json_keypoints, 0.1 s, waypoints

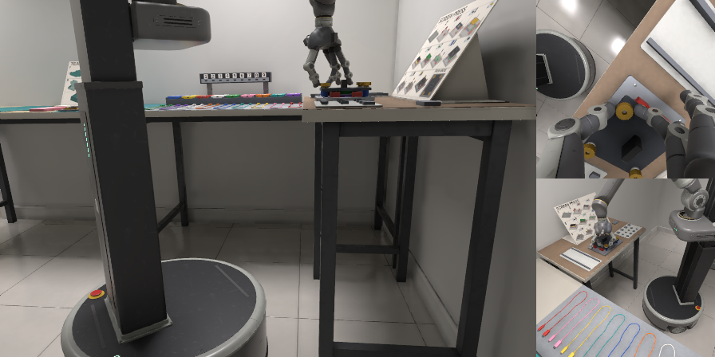R 610 0 914, 1 0 -100, 100 -4 1, 31, tips 0 -30 175, 30 97 175, 0 24 177, -30 97 176. Base. Camera -257 -996 909, 52 82 -26, 84 -54 -2
{"arm": {"points": [608.9, -0.6, 1034.3, 584.5, 0.6, 914.1, 635.2, -1.6, 914.5], "thumb": [0.0, -29.6, 175.3], "index": [30.3, 96.9, 175.0], "middle": [0.0, 24.4, 177.5], "ring": [-30.3, 96.8, 175.6]}, "base": [0.0, 0.0, 0.000]}

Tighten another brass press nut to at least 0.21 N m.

{"arm": {"points": [609.8, 0.4, 1034.8, 581.7, 1.4, 914.6, 639.7, -0.7, 915.0], "thumb": [0.0, -31.6, 175.3], "index": [30.3, 119.6, 160.7], "middle": [0.0, 28.9, 177.9], "ring": [-30.3, 119.6, 161.3]}, "base": [0.0, 0.0, -0.001]}
